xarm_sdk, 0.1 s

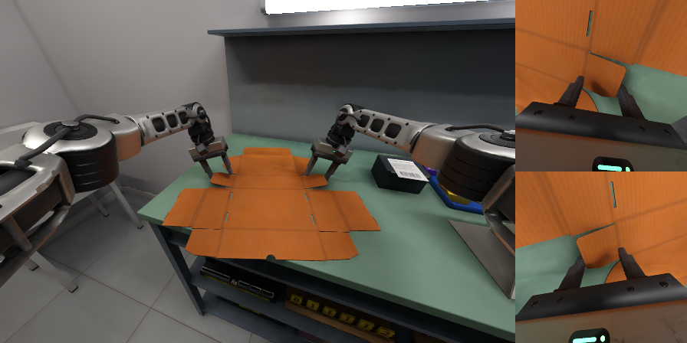R 614 -208 893, 1 27 -96, 4 96 27, 61. L 624 130 894, 0 -27 -96, 2 96 -27, 61. Base. Head 0 34. Camera 128 0 1239, 82 0 -57, 0 -100 0
right.set_servo_cartesian([614.0, -207.8, 892.9, 164.6, 0.0, 177.6])
right.set_gripper_position(468)
left.set_servo_cartesian([623.7, 130.3, 893.6, -164.4, 0.1, 178.9])
left.set_gripper_position(472)
base.move(0.0, 0.0, 0.0)
head.move(-0.1, 34.5)

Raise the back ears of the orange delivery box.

right.set_servo_cartesian([614.0, -195.2, 909.5, 157.6, -0.2, 178.1])
right.set_gripper_position(460)
left.set_servo_cartesian([622.7, 117.7, 910.2, -157.4, 0.2, 178.9])
left.set_gripper_position(465)
head.move(0.0, 34.3)
